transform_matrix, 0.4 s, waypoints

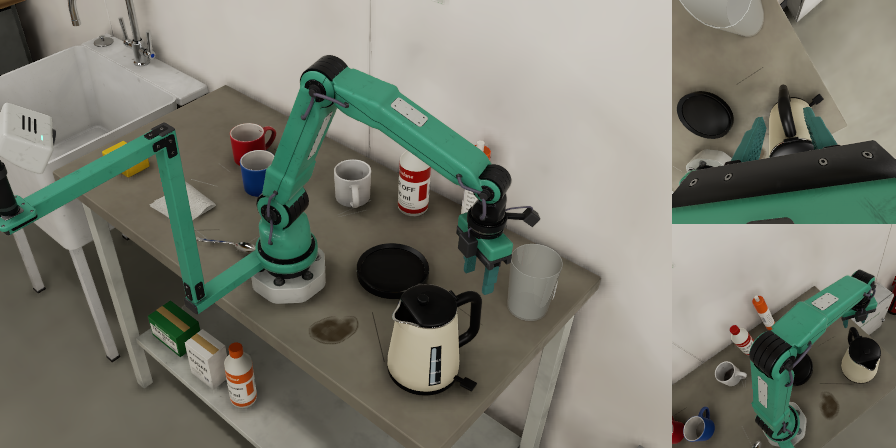R 428 100 1155, 0 0 -100, 92 -39 0, 53. Camera 939 -808 2152, -53 55 -65, 73 68 -2
matrix: 0.387 0.922 0.000 0.428 0.922 -0.387 0.000 0.100 0.000 0.000 -1.000 1.155; gripper: 0.053

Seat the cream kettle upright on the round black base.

matrix: 0.381 0.925 0.000 0.428 0.925 -0.381 0.000 0.099 0.000 0.000 -1.000 1.070
